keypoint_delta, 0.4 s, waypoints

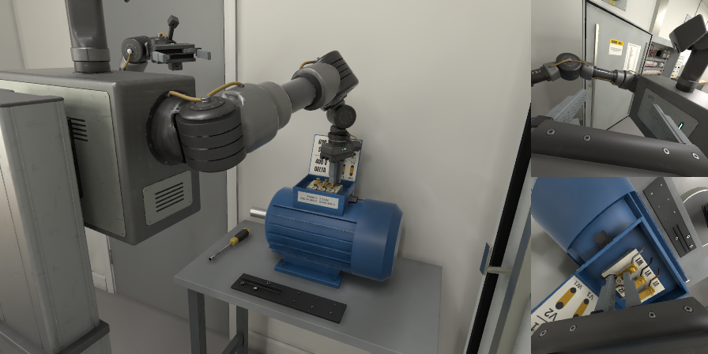R 232 398 1111, -1 100 0, -78 0 -63, 15. L -208 28 1011, 53 7 -85, -85 6 -52, 110. Base. Camera 701, 1 33 94, 100 -2 0

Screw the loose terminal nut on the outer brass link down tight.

R500500500472501512527501486 L500500499 B500500500
